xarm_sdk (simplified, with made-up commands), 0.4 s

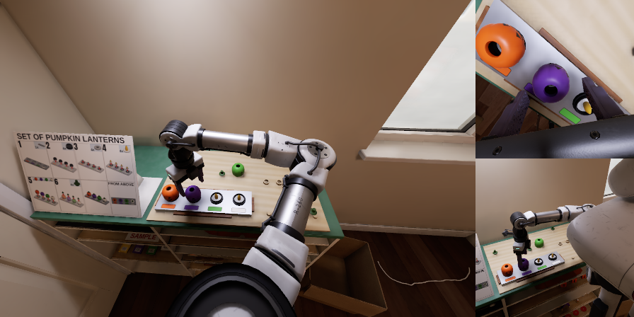R 629 126 975, 0 -1 -100, 70 -71 1, 74. Base. Camera 252 -8 1449, 73 -7 -68, -9 -100 0
arm.set_servo_cartesian([629.3, 125.8, 974.6, 179.7, 0.1, 44.7])
arm.set_gripper_position(572)
base.move(0.0, 0.0, 0.0)

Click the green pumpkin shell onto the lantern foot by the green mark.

arm.set_servo_cartesian([674.5, 59.5, 987.5, 179.4, 0.1, 32.9])
base.move(-0.1, -0.1, 0.0)
